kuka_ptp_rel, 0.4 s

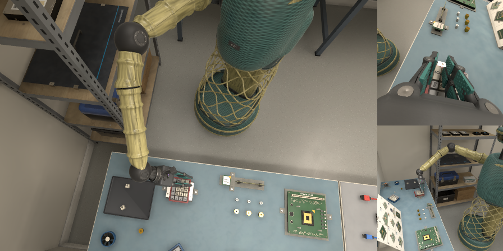R joints 106 2 38 67 12 -59 67, 801 195 66, -39 65 -65, 86 51 0, 21. Torso joints 635. Base. Camera 874 268 1109, -26 -21 -94, -62 78 0

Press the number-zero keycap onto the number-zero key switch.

PTP_REL {A1 0.40, A2 -0.03, A3 0.06, A4 0.18, A5 0.11, A6 -0.07, A7 0.20}
GRIP(20.9)
